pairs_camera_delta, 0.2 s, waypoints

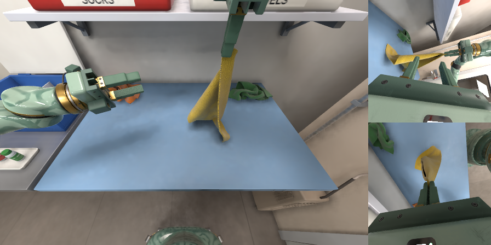R 92 -157 262, 1 55 84, -10 83 -54, 3. L -121 -99 313, 91 -32 26, 20 -21 -96, 51. Base. Head 0 50. Camera 1229, 0 -64 -77

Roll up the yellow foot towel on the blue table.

R: position x=+0 y=-10 z=-11 rotation rx=-1.0 ry=+7.3 rz=+10.2 grip=-3 | L: position x=+0 y=+0 z=+0
